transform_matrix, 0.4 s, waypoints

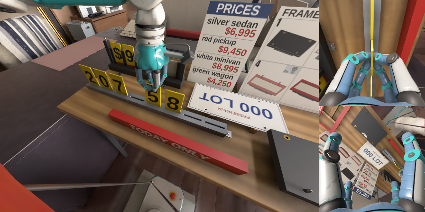R 329 -300 496, 0 0 -100, 0 100 0, 126, tips 0 -73 123, 72 0 123, 0 72 123, -72 0 123. L 374 154 109, 0 0 -100, -70 -72 0, 5, tips 0 10 123, 9 0 123, 0 -9 123, -10 0 123. Base. Head 24 50. Camera 146 31 322, 59 26 -77, 41 -91 0
right matrix: -1.000 0.000 -0.002 0.329 0.000 1.000 0.000 -0.300 0.002 0.000 -1.000 0.496; gripper: 0.126; thumb: 0.000 -0.073 0.123; index: 0.072 0.000 0.123; middle: 0.000 0.072 0.123; ring: -0.072 0.000 0.123
left matrix: 0.716 -0.699 -0.003 0.374 -0.699 -0.716 0.003 0.154 -0.004 0.000 -1.000 0.109; gripper: 0.005; thumb: 0.000 0.010 0.123; index: 0.009 0.000 0.123; middle: 0.000 -0.009 0.123; ring: -0.010 0.000 0.123
base: 0.000 0.000 0.000
head: 0.418 0.873

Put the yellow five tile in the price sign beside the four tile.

right matrix: -1.000 0.000 -0.001 0.329 0.000 1.000 0.000 -0.300 0.001 0.000 -1.000 0.496
left matrix: 0.715 -0.699 -0.002 0.388 -0.699 -0.715 0.002 0.155 -0.003 0.000 -1.000 0.184; gripper: 0.000; thumb: 0.000 -0.003 0.115; index: -0.010 0.000 0.111; middle: 0.000 0.010 0.110; ring: 0.008 0.000 0.111
